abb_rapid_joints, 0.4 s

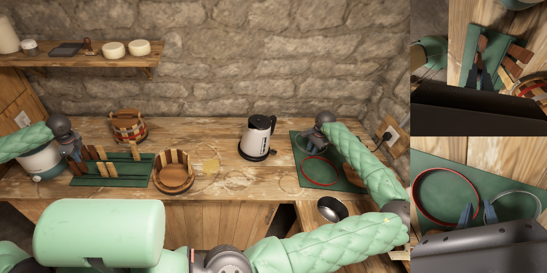R joints 120 82 -124 88 -86 86 -104, 681 -775 982, 0 0 -100, 95 31 0, 26. L joints 107 71 -101 122 97 -91 -42, 628 377 1056, 0 0 -100, 100 -5 0, 8. Torso joints 643. Base. Camera -91 -176 1873, 71 -4 -70, -5 -100 0
T_ROB_R: MoveAbsJ [119.7,81.9,-123.6,87.6,-86.1,85.7,-103.8], vmax, fine, tool0;
T_ROB_R: g_MoveTo 26.0;
T_ROB_L: MoveAbsJ [107.3,70.8,-100.9,122.0,97.3,-91.3,-42.1], vmax, fine, tool0;
T_ROB_L: g_MoveTo 8.3;
Set_torso [643.1];
Set_base [0.0,0.0,0.0];

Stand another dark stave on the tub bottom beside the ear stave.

T_ROB_R: MoveAbsJ [119.6,81.9,-123.6,87.5,-86.1,85.6,-103.9], vmax, fine, tool0;
T_ROB_L: MoveAbsJ [114.0,64.9,-98.7,122.3,105.1,-95.4,-21.1], vmax, fine, tool0;
T_ROB_L: g_MoveTo 0.4;
